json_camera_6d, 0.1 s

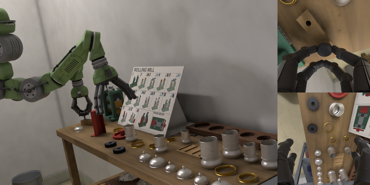R -86 42 1355, 37 92 10, 80 -37 47, 126, tips 18 -74 147, 18 74 147, -18 74 147, -18 -74 147. L -297 106 1926, 16 95 27, -97 20 -12, 24, tips 19 21 145, 18 -19 146, -18 -4 145, -18 5 145. Base. Camera 430, -17 -97 -16
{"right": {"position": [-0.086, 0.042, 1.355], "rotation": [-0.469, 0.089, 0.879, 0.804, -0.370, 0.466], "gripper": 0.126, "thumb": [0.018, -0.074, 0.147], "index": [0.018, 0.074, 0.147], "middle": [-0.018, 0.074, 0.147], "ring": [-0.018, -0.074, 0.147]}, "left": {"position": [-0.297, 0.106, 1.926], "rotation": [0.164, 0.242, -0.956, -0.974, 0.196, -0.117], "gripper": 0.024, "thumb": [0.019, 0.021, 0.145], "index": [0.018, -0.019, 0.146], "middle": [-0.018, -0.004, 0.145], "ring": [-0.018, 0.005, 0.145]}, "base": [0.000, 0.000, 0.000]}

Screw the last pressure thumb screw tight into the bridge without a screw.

{"right": {"position": [-0.086, 0.042, 1.355], "rotation": [-0.469, 0.090, 0.879, 0.804, -0.370, 0.466], "gripper": 0.126, "thumb": [0.018, -0.074, 0.147], "index": [0.018, 0.074, 0.147], "middle": [-0.018, 0.074, 0.147], "ring": [-0.018, -0.074, 0.147]}, "left": {"position": [-0.298, 0.102, 1.926], "rotation": [0.163, 0.241, -0.957, -0.974, 0.196, -0.117], "gripper": 0.009, "thumb": [0.019, -0.012, 0.127], "index": [0.018, 0.028, 0.115], "middle": [-0.018, 0.038, 0.109], "ring": [-0.018, -0.038, 0.109]}, "base": [0.000, 0.000, 0.000]}
